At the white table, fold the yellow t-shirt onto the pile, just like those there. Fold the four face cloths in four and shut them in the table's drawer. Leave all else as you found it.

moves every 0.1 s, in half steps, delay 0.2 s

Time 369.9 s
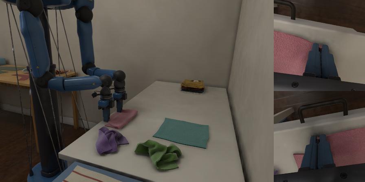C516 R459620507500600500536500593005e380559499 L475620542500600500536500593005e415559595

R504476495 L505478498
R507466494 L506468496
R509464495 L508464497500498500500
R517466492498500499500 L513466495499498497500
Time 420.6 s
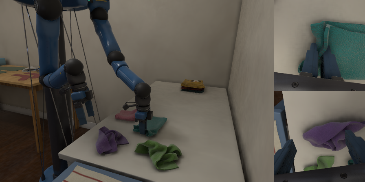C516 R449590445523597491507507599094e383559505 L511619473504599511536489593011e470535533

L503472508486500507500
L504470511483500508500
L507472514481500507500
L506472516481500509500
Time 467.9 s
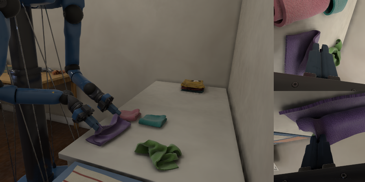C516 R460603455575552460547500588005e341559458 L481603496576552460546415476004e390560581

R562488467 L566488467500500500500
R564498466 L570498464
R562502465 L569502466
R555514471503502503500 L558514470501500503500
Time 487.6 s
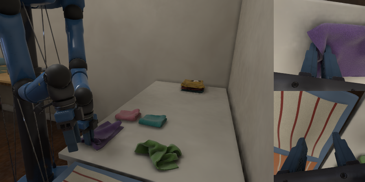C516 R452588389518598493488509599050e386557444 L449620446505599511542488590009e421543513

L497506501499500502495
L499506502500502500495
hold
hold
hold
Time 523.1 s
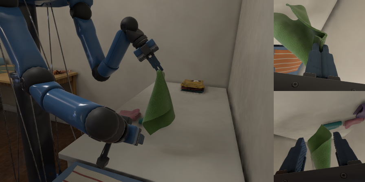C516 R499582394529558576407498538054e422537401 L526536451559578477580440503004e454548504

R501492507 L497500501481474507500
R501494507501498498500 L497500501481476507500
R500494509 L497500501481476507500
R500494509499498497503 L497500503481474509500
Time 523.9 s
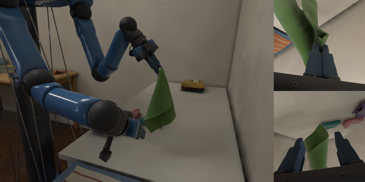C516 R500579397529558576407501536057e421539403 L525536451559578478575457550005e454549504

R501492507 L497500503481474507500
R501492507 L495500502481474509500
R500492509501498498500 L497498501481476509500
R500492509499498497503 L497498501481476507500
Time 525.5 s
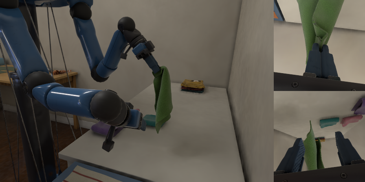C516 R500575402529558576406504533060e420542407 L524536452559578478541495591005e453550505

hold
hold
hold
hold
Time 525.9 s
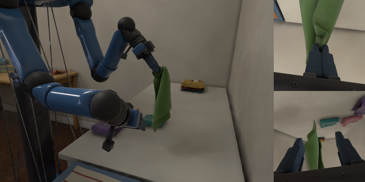C516 R500575402529558576406504533060e420542407 L524536452559578478541495591005e453549505

L500498500499498502500
hold
L500500500500500500500
hold
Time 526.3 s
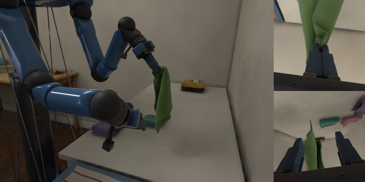C516 R500575402529559576406504533060e420542407 L524536452559578478540495591005e453549505

hold
hold
hold
hold
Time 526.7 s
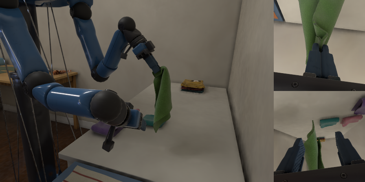C516 R500575402529559576406504533060e420542407 L524536452559578478541495591005e453549505

hold
hold
hold
hold
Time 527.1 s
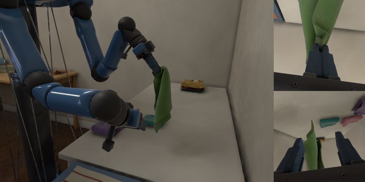C516 R500575402529559576406504533060e420542407 L524536452559578478541495591005e453549505

hold
hold
hold
hold
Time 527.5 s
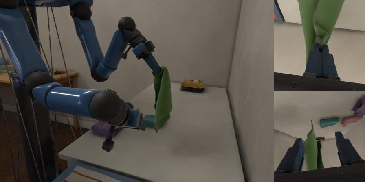C516 R500575402529559576406504533060e420542407 L524536452559578478541495591005e453549505

hold
hold
hold
hold
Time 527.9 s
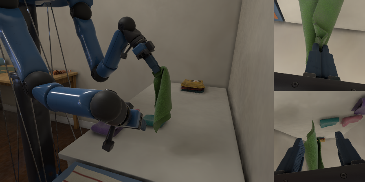C516 R500575402529559576406504533060e420542407 L524536452559578478541495591005e453549505

hold
hold
hold
hold
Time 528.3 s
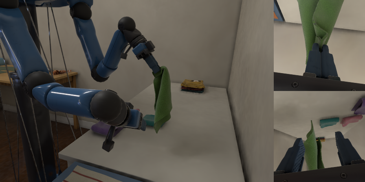C516 R500575402529559576406504533060e420542407 L524536452559578478541495591005e453549505

hold
hold
hold
hold
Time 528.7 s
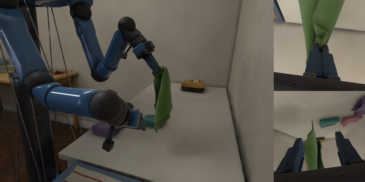C516 R500575402529559576406504533060e420542407 L524536452559578478541495591005e453549505

hold
hold
hold
R500500504503502499496
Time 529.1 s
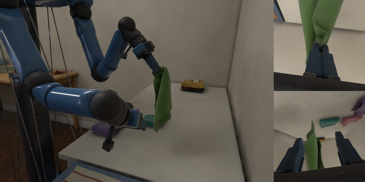C516 R500575402529559576406504533060e420542407 L524536452559578478541495591005e453549505

R503498523510508498500
R504498544518516495492
R505498555520518494500
R504496557521518492497
R505494555521520492500
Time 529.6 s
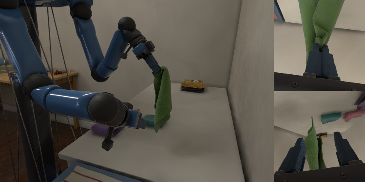C516 R501575409537551578409503541052e415547412 L524536452559578478541495591005e453549505

R503496554521520492496
R506498558519518491500
R513500563515518491497
R515502564513520491500
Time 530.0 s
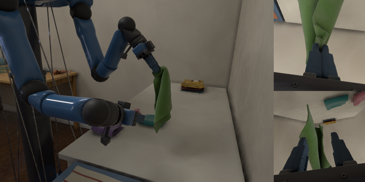C516 R502574421551536578416501554045e405554421 L524536452559578478541495591005e453549505

R515502564511520490496
R513500563511518490500
R511500558511516490500
R506502536507510494500
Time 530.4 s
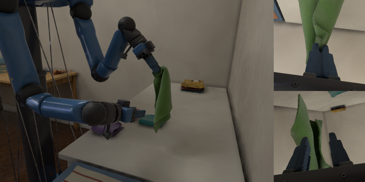C516 R506574435564525573425500566038e396559431 L524536452559578478541495591005e453549505

R502500510
hold
hold
hold
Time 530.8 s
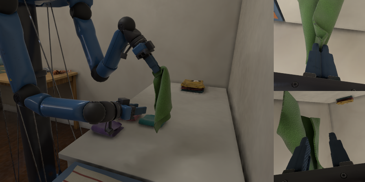C516 R507574442569519569429500571038e393560433 L524536452559578478541495591005e453549505

hold
hold
hold
hold
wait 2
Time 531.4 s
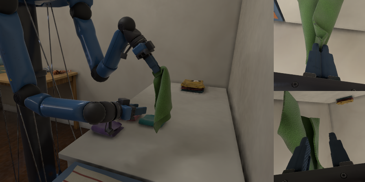C516 R507574441569519570429500571038e393560433 L524536452559578478541495591005e453549505

hold
hold
hold
hold
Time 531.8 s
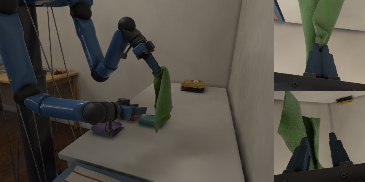C516 R507574441569519570429500571038e393560433 L524536452559578478541495591005e453549505

hold
hold
hold
hold
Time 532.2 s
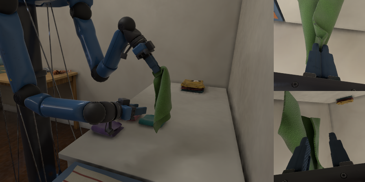C516 R507574441569519570429500571038e393560433 L524536452559578478541495591005e453549505

R517506515501502498497
R535512529
R541514535500500500500
R540514532
R535512529
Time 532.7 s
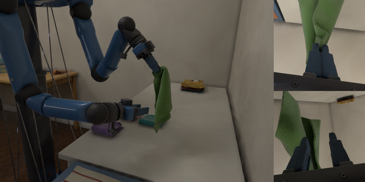C516 R512576446570518569430500571038e397559433 L524536452559578478541495591005e453549505

R528508526500500500497
R524506524
R524506524
R524508524
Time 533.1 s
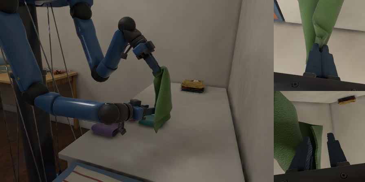C516 R519579452570518569429500571032e403557434 L524536452559578478541495591005e453549505

R524506524
R516504514
hold
hold
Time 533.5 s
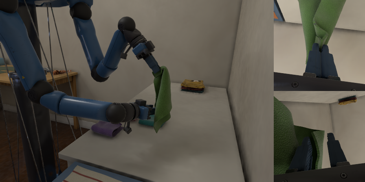C516 R525580457569519569429500571032e407556434 L524536452559578478541495591005e453549505

hold
hold
hold
hold
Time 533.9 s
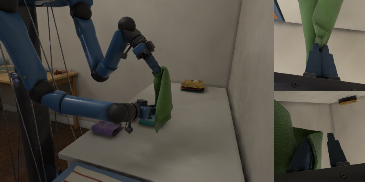C516 R525580457570519569429500571032e407556434 L524536452559578478541495591005e453549505

hold
hold
hold
hold
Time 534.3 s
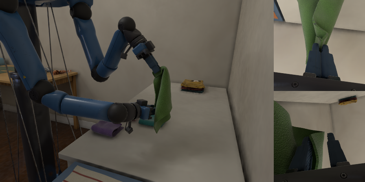C516 R525581457570519569429500571032e407556434 L524536452559578478541495591005e453549505

hold
hold
hold
hold
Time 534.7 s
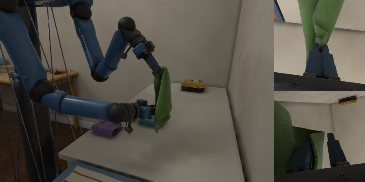C516 R525581457570519569429500571032e407556434 L524536452559578478541495591005e453549505

hold
hold
hold
hold
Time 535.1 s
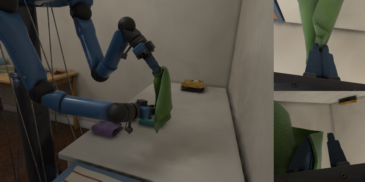C516 R525581457570519569429500571032e407556434 L524536452559578478541495591005e453549505

hold
R500498500500500500484
R503500499
R507500499
hold
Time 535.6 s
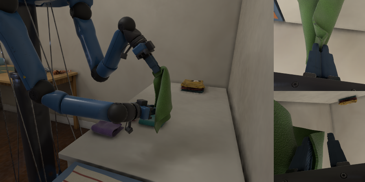C516 R525581457570519569429500571032e407556434 L524536452559578478541495591005e453549505

hold
R499500502500500500478
hold
hold
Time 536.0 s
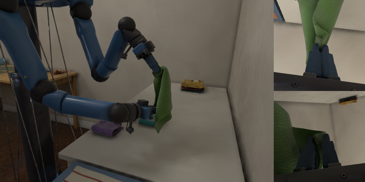C516 R526581457570519569429500571009e408555434 L524536452559578478541495591005e453549505

hold
hold
hold
hold
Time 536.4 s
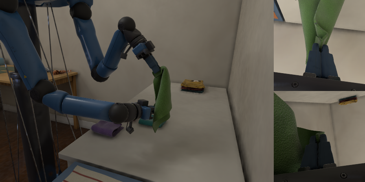C516 R526581457570519569429500571006e408555434 L524536452559578478541495591005e453549505

hold
hold
hold
hold
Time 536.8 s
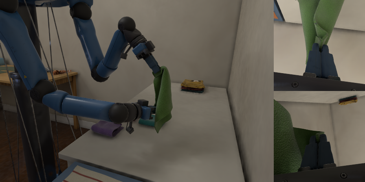C516 R526581457570519569429500571006e408555434 L524536452559578478541495591005e453549505

hold
hold
hold
hold
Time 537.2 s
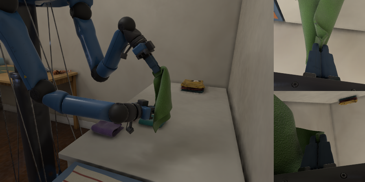C516 R526581457570519569429500571006e408555434 L524536452559578478541495591005e453549505

hold
hold
hold
hold
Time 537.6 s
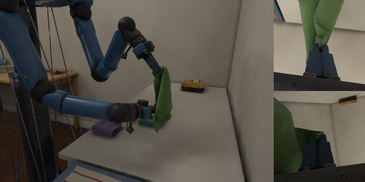C516 R526581457570519569429500571006e408555434 L524536452559578478541495591005e453549505

hold
hold
hold
hold
